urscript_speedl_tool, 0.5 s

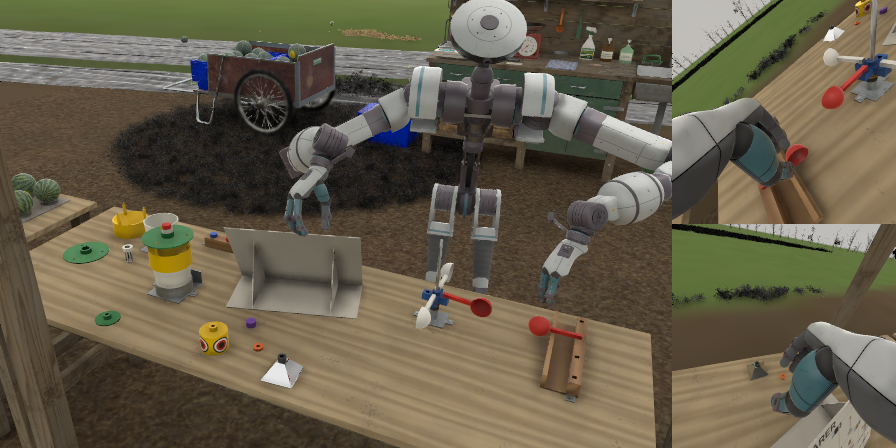R -52 743 1463, 20 93 -31, -85 1 -52, 50, tips 21 23 153, 30 93 154, 6 93 154. L 632 940 1432, -2 100 1, 62 0 78, 25, tips 21 -36 153, 30 -80 154, 6 -81 154. Base. Camera 1085, 1 45 89, 100 -1 0

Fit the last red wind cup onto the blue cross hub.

speedl(in_tool([0.000, 0.000, 0.000, 0.00, 0.00, 0.00]), a=5) # right
rq_move(147) # right
set_thumb([0.000, 0.000, 0.000]) # right
set_index([0.000, 0.000, 0.000]) # right
set_middle([0.000, 0.000, 0.000]) # right
speedl(in_tool([-0.113, -0.030, 0.098, -0.02, -0.02, -0.42]), a=5) # left
rq_move(202) # left
set_thumb([0.000, 0.000, 0.000]) # left
set_index([0.000, 0.000, 0.000]) # left
set_middle([0.000, 0.000, 0.000]) # left
set_base([0.000, 0.000, 0.000])
